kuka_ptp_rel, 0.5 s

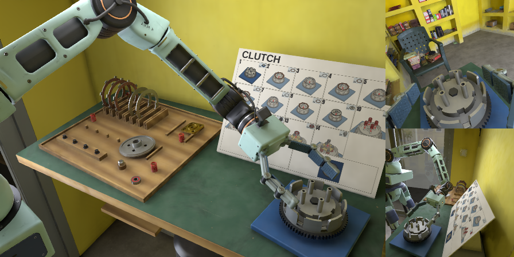R joints -10 70 -28 81 -55 59 -43, 544 -344 108, -16 -93 -33, -99 17 0, 121. Torso joints 401. Base. Camera 8 -545 610, 59 60 -54, 69 -72 -6

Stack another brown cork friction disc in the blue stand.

PTP_REL {A1 -4.07, A2 -13.16, A3 4.27, A4 9.54, A5 2.54, A6 -2.76, A7 -3.46}
GRIP(135.4)
